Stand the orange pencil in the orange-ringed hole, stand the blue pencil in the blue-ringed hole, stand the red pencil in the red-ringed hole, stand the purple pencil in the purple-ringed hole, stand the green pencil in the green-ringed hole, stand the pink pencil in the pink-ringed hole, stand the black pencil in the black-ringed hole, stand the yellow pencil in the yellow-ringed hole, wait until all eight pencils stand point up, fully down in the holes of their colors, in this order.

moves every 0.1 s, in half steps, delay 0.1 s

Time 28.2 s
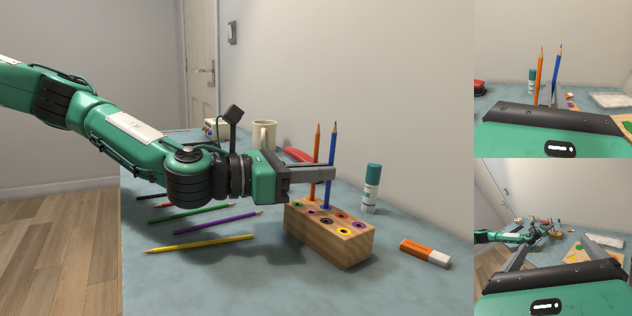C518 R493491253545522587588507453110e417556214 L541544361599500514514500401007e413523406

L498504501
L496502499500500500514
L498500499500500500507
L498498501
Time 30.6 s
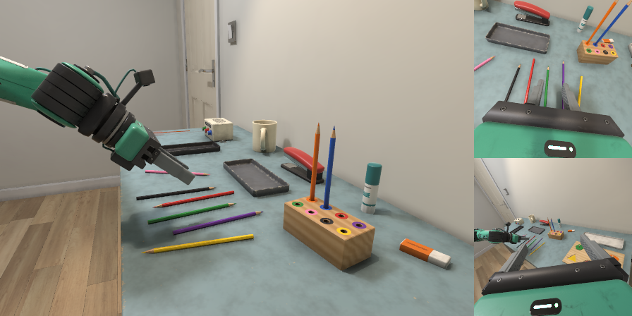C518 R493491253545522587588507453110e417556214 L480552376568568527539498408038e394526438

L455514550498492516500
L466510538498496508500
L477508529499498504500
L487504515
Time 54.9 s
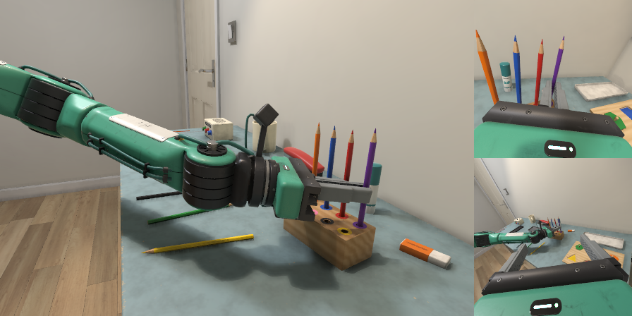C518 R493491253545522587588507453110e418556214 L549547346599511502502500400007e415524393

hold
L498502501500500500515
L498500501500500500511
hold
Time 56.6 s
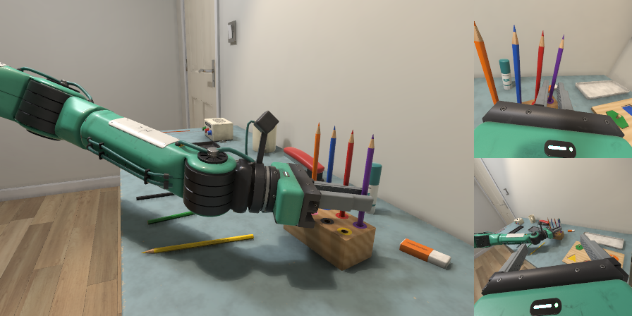C518 R493491253545522587588507453110e418556214 L549549346599512502502500400018e415525392

L470494502
L454490502
L439488502
L421486507
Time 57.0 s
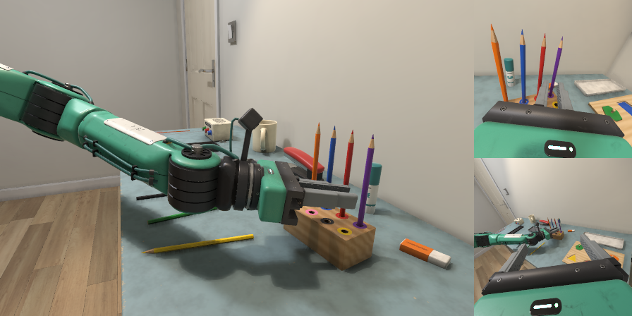C518 R493491253545522587588507453110e418556214 L542548346599512502502500400018e413527398

L407486512499502502500
L404486517494502515500
L407488522489500530500
L418490525485500546500
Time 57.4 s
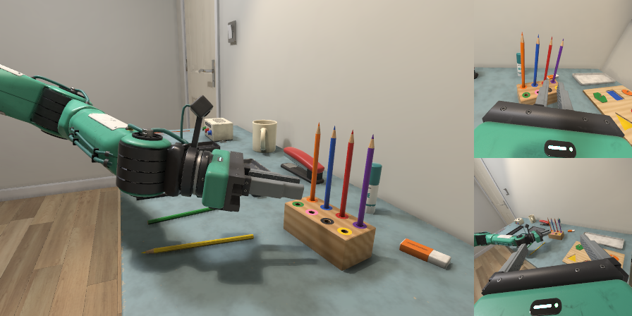C518 R493491253545522587588507453110e418556214 L524545349598519501501497400018e406530414

L428494526483500555504
L438496528480498563500
L443500532479494569508
L449500536480492573500
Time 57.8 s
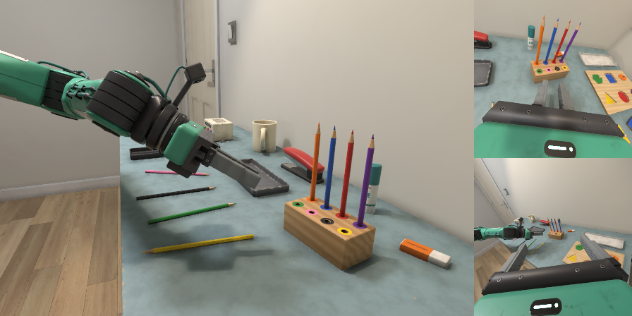C518 R493491253545522587588507453110e418557214 L509545354583555497506486401027e404522427

L449502540481490576506
L453504543485488577500
L455508543487486577505
L457510548489484576500
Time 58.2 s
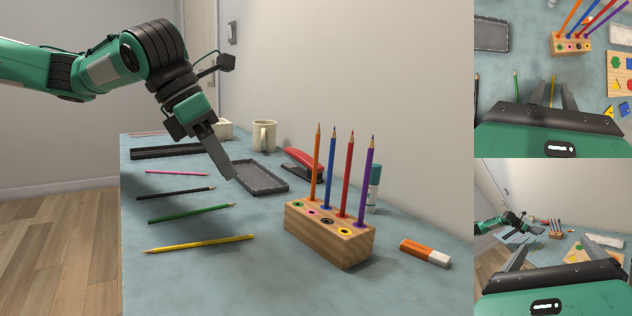C518 R493491253545522587588507453110e418557214 L499546363545589492523481405038e407512430

L461512551492484573500
L465518552496486565500
L469522552499488556500
L475528545500490544500
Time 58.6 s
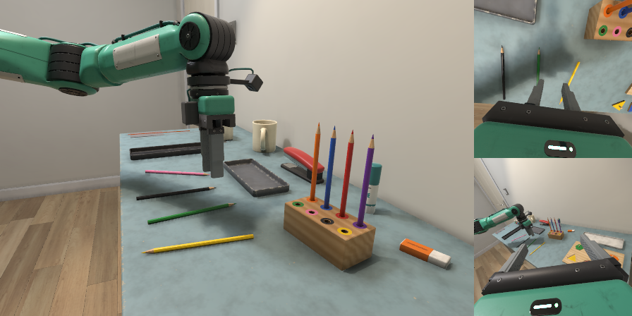C518 R493491253545522587588507453110e417556214 L492550373498599490540491409038e411507424

L479532538500494531500
L485534525501496517500
L492528514502498509500
L496516505
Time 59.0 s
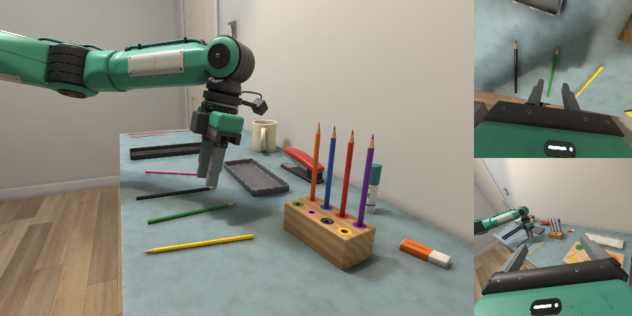C518 R493491253545522587588507453110e417556214 L489557379479597489545499410038e413508420

hold
hold
hold
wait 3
L488516497500500500490
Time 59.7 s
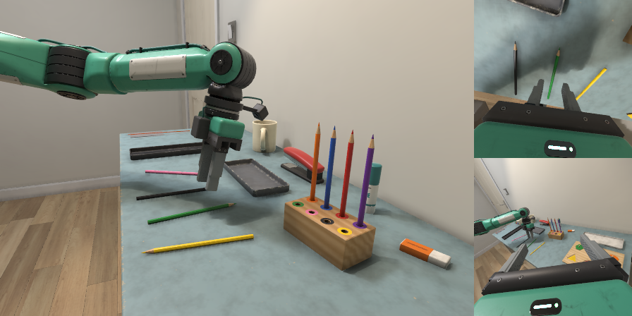C518 R493491253545522587588507453110e417556214 L489558380478597489544500410038e413509419

L481534493
L477546492
L479544492501502498500
L483538493
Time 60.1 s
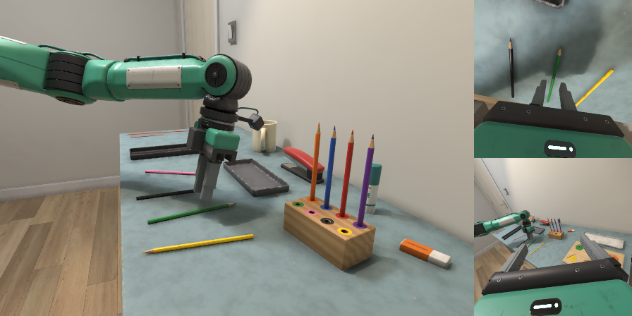C518 R493491253545522587588507453110e417556214 L486564378478597489544500410028e412512420

L488528497
L494516500
L496510501
hold
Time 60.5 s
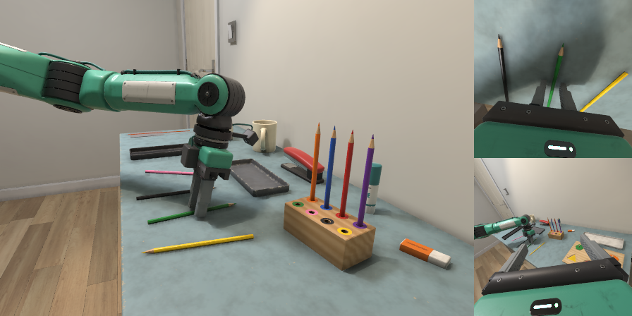C518 R493491253545522587588507453110e417556214 L484571377478597490544500410028e410516420

hold
hold
L498502499499500502473
hold
L498502499500500500500
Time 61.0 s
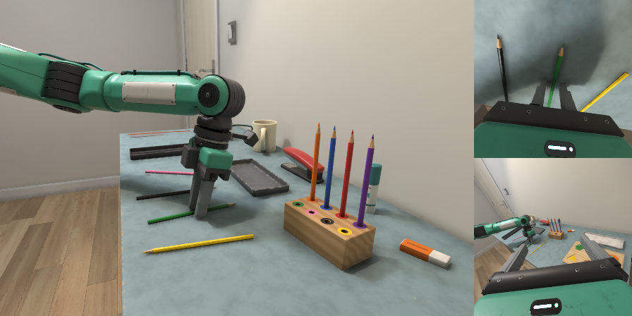C518 R493491253545522587588507453110e417556214 L484571377478597489544500410019e410517420

hold
hold
hold
hold
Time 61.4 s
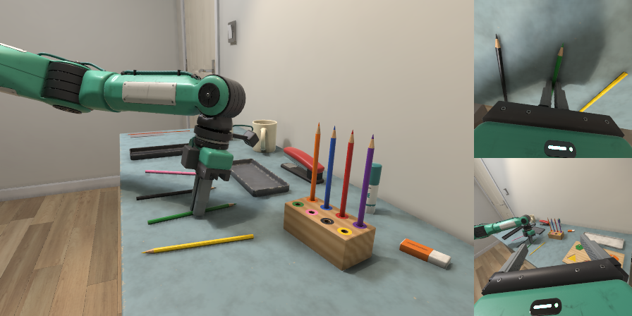C518 R493491253545522587588507453110e417556214 L484571377478597489544500410007e410517420

hold
L497484503
L499462502499502498500e504478507
L509436498498504485500
L519424493495508472500
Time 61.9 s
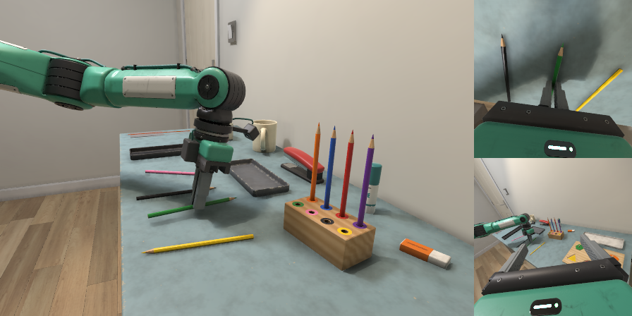C518 R493491253545522587588507453110e418556214 L485567377480597489543499410007e410515421

L532422488494514455500
L544430485494518440500
L550442483496520432500
L553448482499522427500
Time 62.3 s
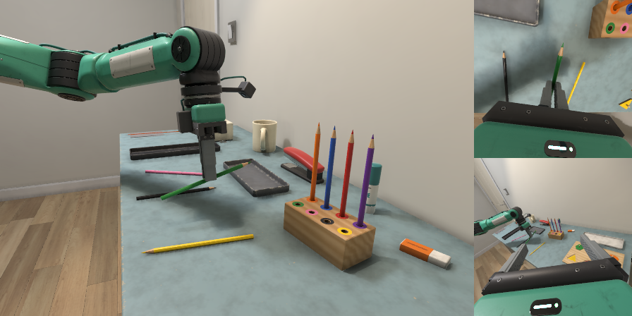C518 R493491253545522587588507453110e417556214 L492552375514598487530483406007e407511429

L550454483504522426500
L550458483506520425500
L553460482508516425500
L555460480512514427500
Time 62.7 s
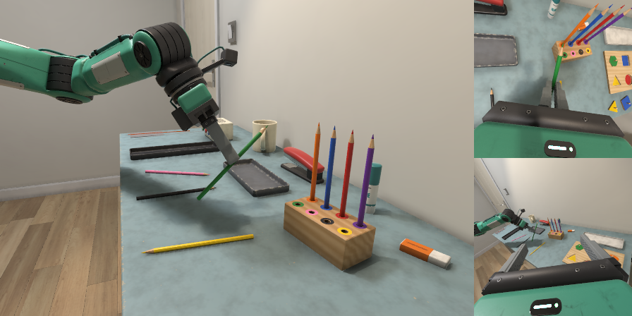C518 R493491253545522587588507453110e417556214 L504542371559579485505478403007e401513437

L555462480515512430500
L558464479516508434500
L558468479514506444500
L558474479513502454500
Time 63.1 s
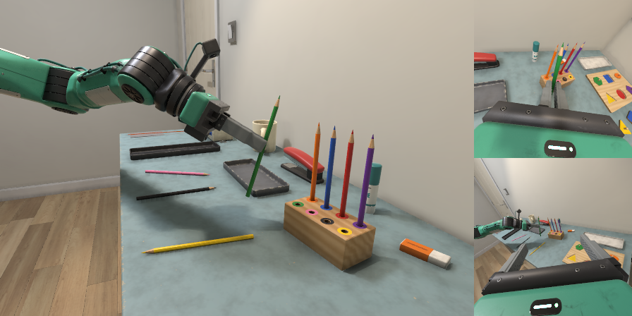C518 R493491253545522587588507453110e417556214 L516535367588545487490490401007e398520437

L552484483510500465500
L546496486506500477500
L533506493504500487500
L519512497
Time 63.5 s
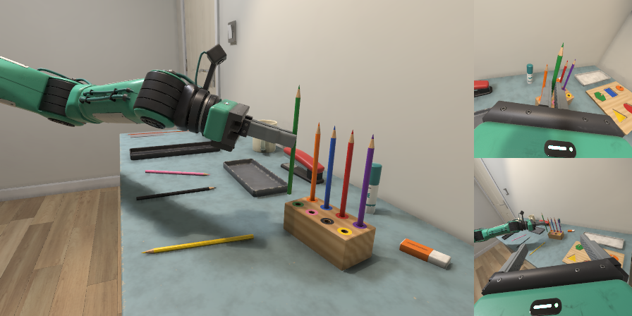C518 R493491253545522587588507453110e417556214 L527532364596526488488500401007e401526429

L507510498
L500502500
hold
hold
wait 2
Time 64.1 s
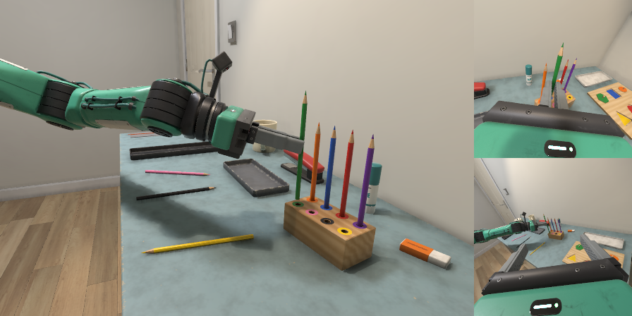C518 R493491253545522587588507453110e417556214 L529534363596525488488500401007e402527426

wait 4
L499498502
L501502502
L502506501
L498508499
L496506499
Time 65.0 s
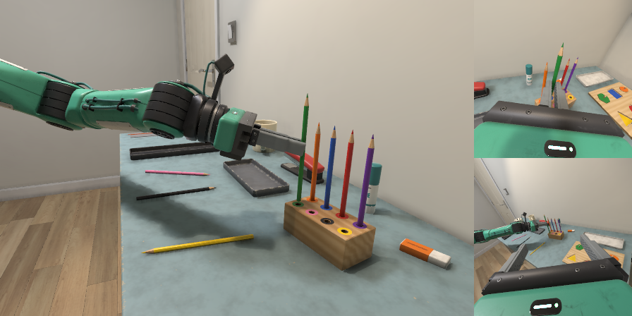C518 R493491253545522587588507453110e417556214 L530535363596525489488500401007e402528425

L496502501
L498500501
L498500501
L498502501
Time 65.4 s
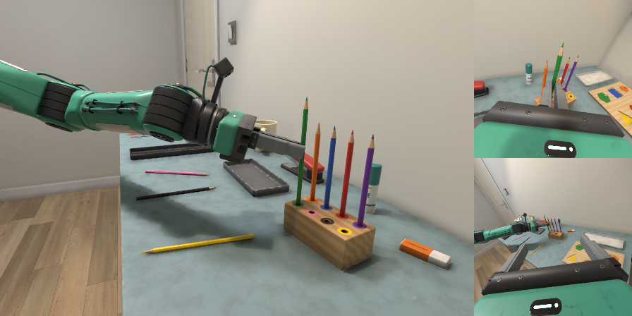C518 R493491253545522587588507453110e417556214 L529536363596525489488500401007e402528425

L498502501
L498502501
L498504501
L498504501
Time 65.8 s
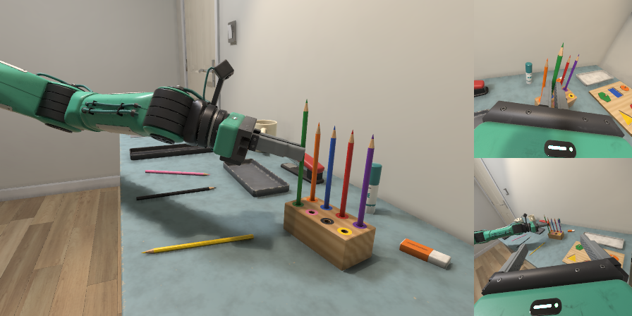C518 R493491253545522587588507453110e417556214 L529537363596525488488500401007e402529425

L498502501
hold
hold
L498504501
L498512501
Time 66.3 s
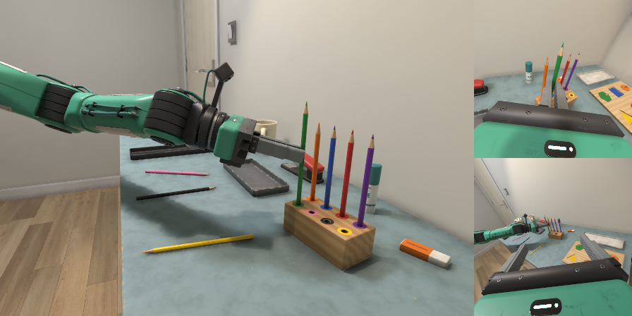C518 R493491253545522587588507453110e417556214 L529538363596525488488500401007e401529425

L496520501
L496522501
L498522499
L498522499
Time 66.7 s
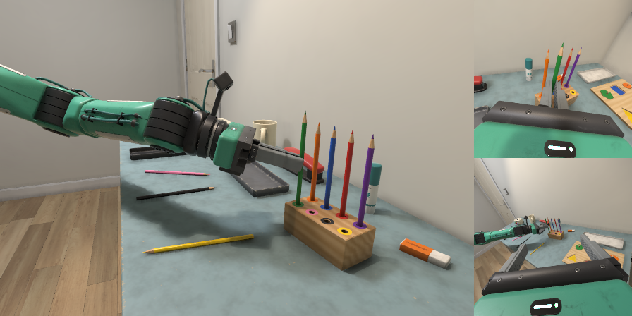C518 R493491253545522587588507453110e417556214 L529542363596525489488500401007e401531424

L498518501
L497512503
L498504501
L498502501500500500514
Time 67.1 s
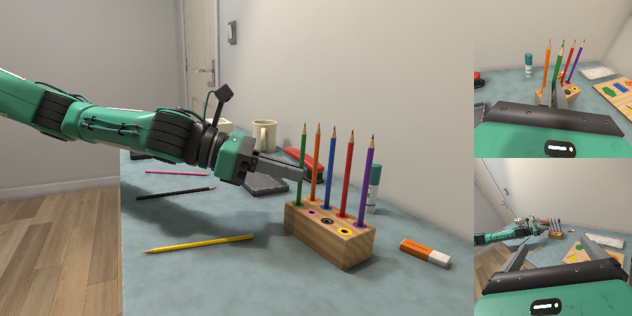C518 R493491253545522587588507453110e417556214 L529546363596525488488500401007e400534423

L498500501500500500511
hold
hold
hold
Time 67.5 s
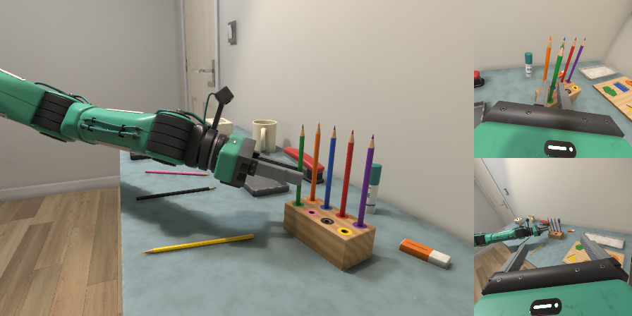C518 R493491253545522587588507453110e417556214 L529547363596525489488500401018e400534423

hold
hold
hold
hold
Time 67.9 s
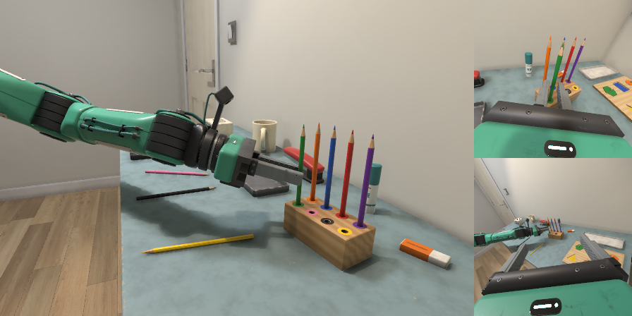C518 R493491253545522587588507453110e417556214 L529547363596525489488500401018e400534423

L478496506
L456498515
L436502536500500508500
L427506554503500519500
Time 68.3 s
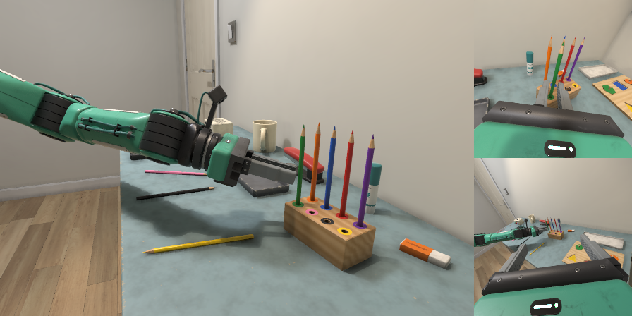C518 R493491253545522587588507453110e417556214 L525547364596525489488500401018e397535426

L423508574505500535500e469442589
L421512584507500550500e475418589
L424512587508500560500
L429514584508500567503
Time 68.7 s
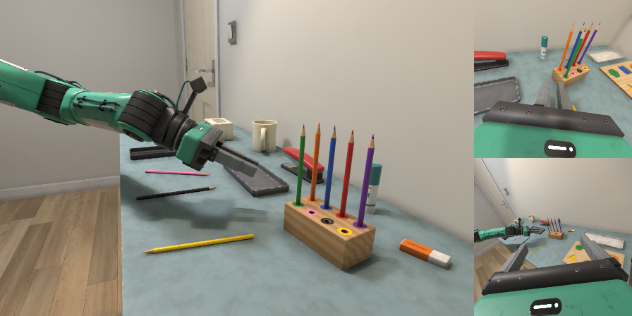C518 R493491253545522587588507453110e417556214 L510549378588546490488500401018e390525443

L434514581510500569500
L434512581509500571508
L433510583509500573500
L433508583509500573508
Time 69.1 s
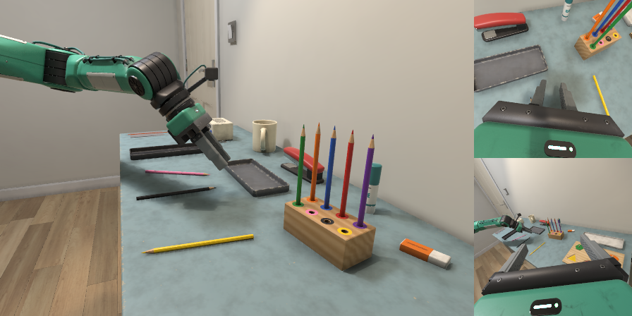C518 R493491253545522587588507453110e417556214 L496552395557582494488501401029e389507453

L433510585509502571500
L431510585509502565500
L436510582506500554500
L442508575505500541500
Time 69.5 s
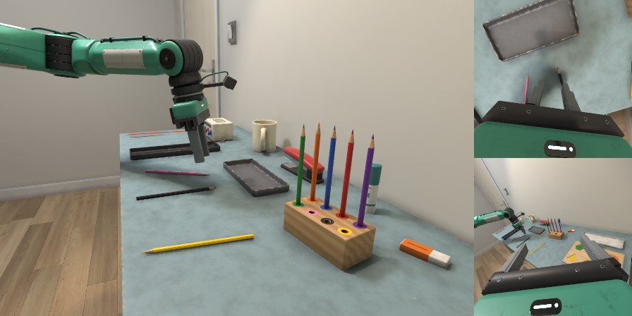C518 R493491253545522587588507453110e417556214 L482555412512599499487500401037e391499453

L450508567505500528500
L457506557503500519500
L467506543
L475504530501500504500
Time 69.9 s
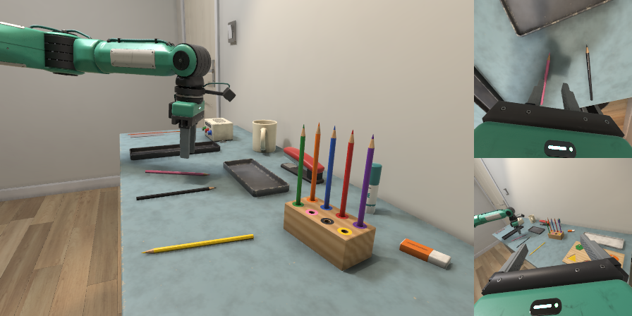C518 R493491253545522587588507453110e417556214 L472557425490599501487500401037e389498455

L485502517
hold
hold
hold
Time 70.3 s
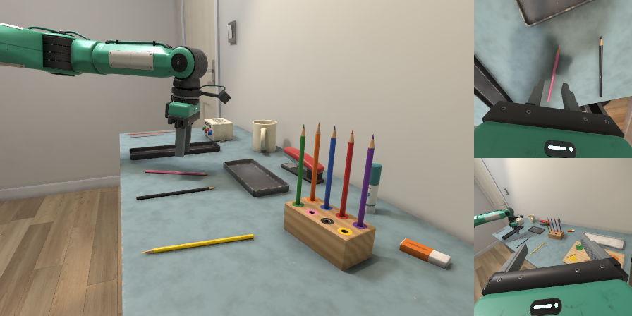C518 R493491253545522587588507453110e417556214 L469558429488599501487500401037e386498457

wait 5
L498500499
hold
hold
hold
L489516501500500500491
L481536501500500500490
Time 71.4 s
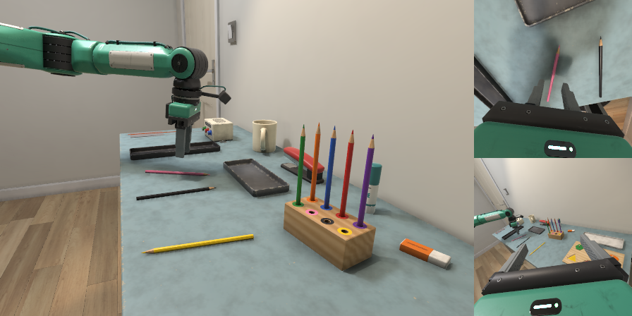C518 R493491253545522587588507453110e417556214 L469558429488599501487500401037e387498457

L477552502
L479550502500502500500
L482542503
L487528503
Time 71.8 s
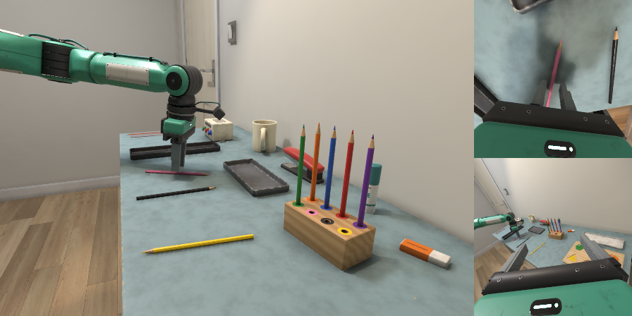C518 R493491253545522587588507453110e417556214 L465569429488599502486500401027e384503458

L492518500
L498510499
hold
hold
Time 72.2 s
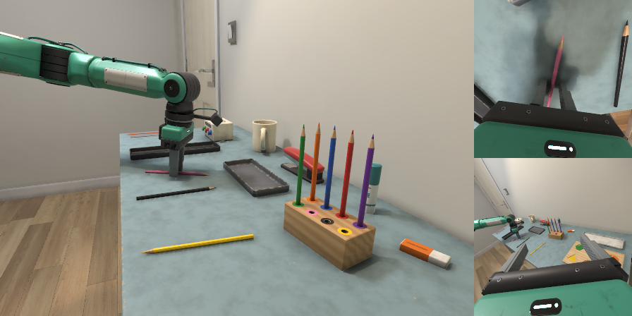C518 R493491253545522587588507453110e417556214 L464571430488599502486500401027e383505458

hold
hold
L498502499500500500473
hold
L499500502
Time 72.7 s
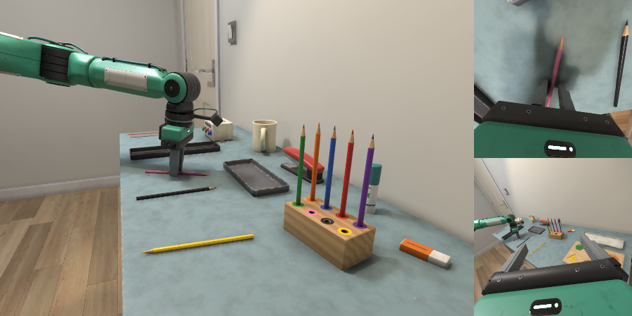C518 R493491253545522587588507453110e417556214 L464571429487599502486500401013e383505458

L499500504
Le502492501
hold
hold
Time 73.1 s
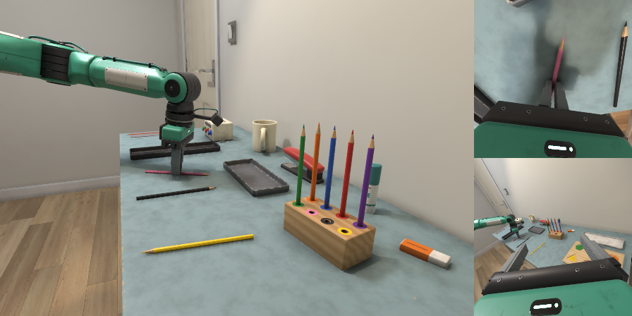C518 R493491253545522587588507453110e417556214 L464571429488599502486500401007e383504458

hold
L498480499
L499458496501500498500
L507432481500500494500
L515420461501500490500
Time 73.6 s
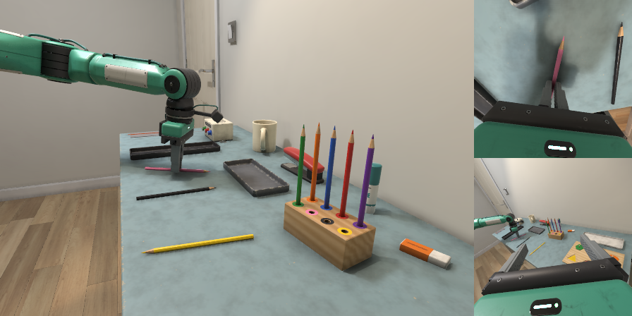C518 R493491253545522587588507453110e418557214 L464568429488599502486500401007e383502459

L529422433500498479500
L542432410499498466500
L548444395500496456500
L550452394498496448500e516496488
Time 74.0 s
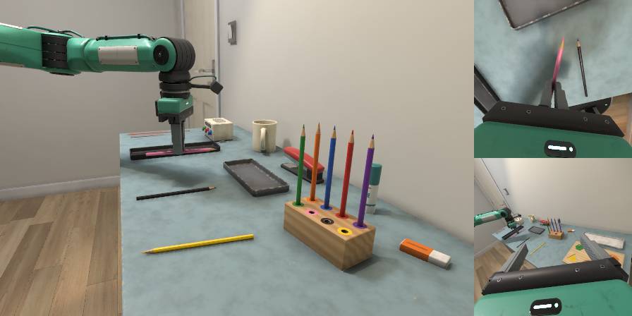C518 R493491253545522587588507453110e418557214 L470553417503600502487502401007e385498458

L552462396498496441500e514504487
L553466400497496437500
L554470403495494434500
L556470403494496432500
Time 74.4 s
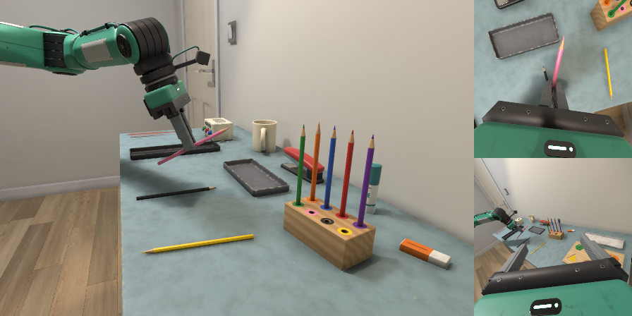C518 R493491253545522587588507453110e417556214 L481544395541591503493506400007e389498455

L560472405496496432500
L564472406496498432500
L573474410494498434500
L581476417492498438500
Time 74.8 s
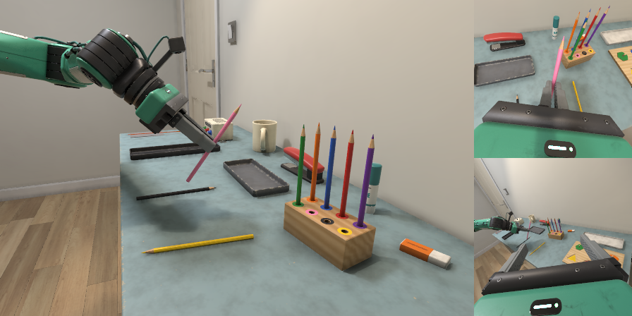C518 R493491253545522587588507453110e417556214 L495538375578562502499505400007e395507447

L591480428495500443500
L597484442497500451500
L594492460496500462500
L586500474497500472500
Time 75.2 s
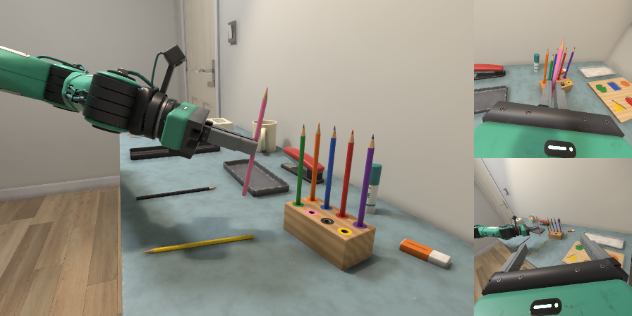C518 R493491253545522587588507453110e417556214 L513534360596527501501501400007e402519432

L572506489499500483500
L556510499500500492500
L540510505501498496500
L526508505501498498500
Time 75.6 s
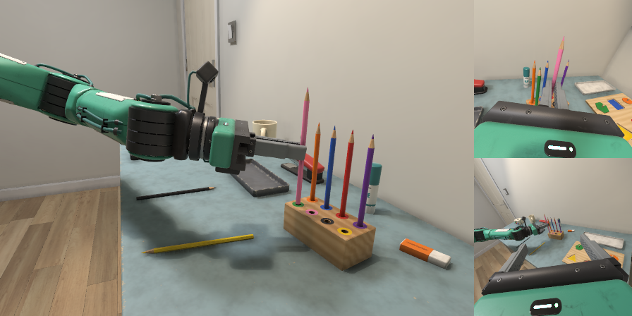C518 R493491253545522587588507453110e417556214 L529535356599513500500500400007e407523420

L513504504
L503500503
hold
L497498503
